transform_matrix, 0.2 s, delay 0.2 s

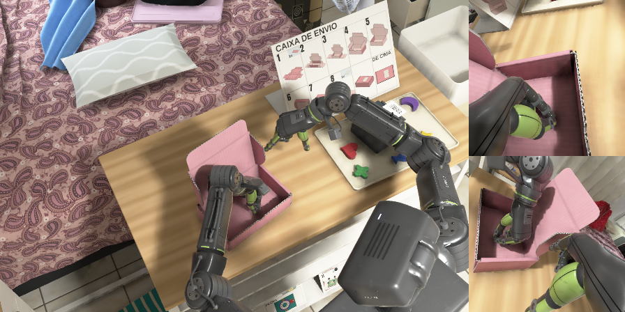R 539 -204 149, 7 11 -99, 56 82 13, 71, tips 15 -12 123, 15 104 124, 6 44 74, -10 40 66, -21 39 60. L 505 -58 15, -28 12 -95, -39 89 23, 0, tips 15 -39 125, 18 -47 124, 7 -45 63, -10 -43 56, -22 -42 51. Base. Camera -99 410 1347, 48 -33 -81, -62 -78 -5
right matrix: -0.824 0.562 0.074 0.539 0.567 0.817 0.106 -0.204 -0.001 0.130 -0.992 0.149; gripper: 0.071; thumb: 0.015 -0.012 0.123; index: 0.015 0.104 0.124; middle: 0.006 0.044 0.074; ring: -0.010 0.040 0.066; little: -0.021 0.039 0.060
left matrix: -0.876 -0.393 -0.279 0.505 -0.438 0.890 0.123 -0.058 0.200 0.230 -0.952 0.015; gripper: 0.000; thumb: 0.015 -0.039 0.125; index: 0.018 -0.047 0.124; middle: 0.007 -0.045 0.063; ring: -0.010 -0.043 0.056; little: -0.022 -0.042 0.051
base: 0.000 0.000 0.000

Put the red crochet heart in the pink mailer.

right matrix: -0.787 0.616 0.032 0.547 0.617 0.786 0.042 -0.225 0.001 0.052 -0.999 0.151; gripper: 0.070; thumb: 0.016 -0.012 0.123; index: 0.015 0.106 0.123; middle: 0.006 0.043 0.074
left matrix: -0.874 -0.392 -0.286 0.503 -0.441 0.888 0.128 -0.055 0.204 0.238 -0.950 0.003; thumb: 0.017 -0.061 0.116; index: 0.020 -0.033 0.116; ring: -0.010 -0.044 0.056; little: -0.021 -0.041 0.051
